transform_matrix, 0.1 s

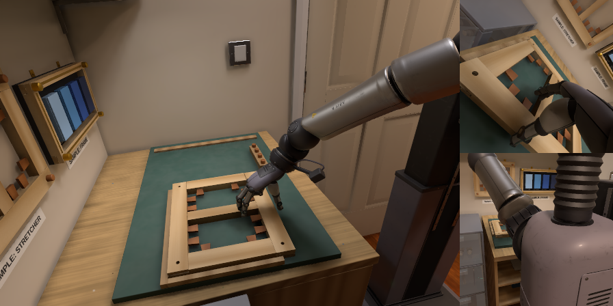R -17 -629 47, 0 0 -100, -6 -100 0, 76, tips 13 -4 105, 20 84 105, 5 84 105, -8 34 55. Base. Camera 437 -761 449, -88 13 -46, 19 98 -8
matrix: 0.998 -0.060 0.000 -0.017 -0.060 -0.998 -0.004 -0.629 0.000 0.004 -1.000 0.047; gripper: 0.076; thumb: 0.013 -0.004 0.105; index: 0.020 0.084 0.105; middle: 0.005 0.084 0.105; ring: -0.008 0.034 0.055
base: 0.000 0.000 0.000

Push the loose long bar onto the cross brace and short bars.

matrix: 0.989 -0.146 0.002 -0.066 -0.146 -0.989 0.010 -0.628 0.001 -0.010 -1.000 0.053; gripper: 0.081; thumb: 0.013 -0.007 0.104; index: 0.020 0.086 0.105; middle: 0.005 0.086 0.105; ring: -0.008 0.034 0.056
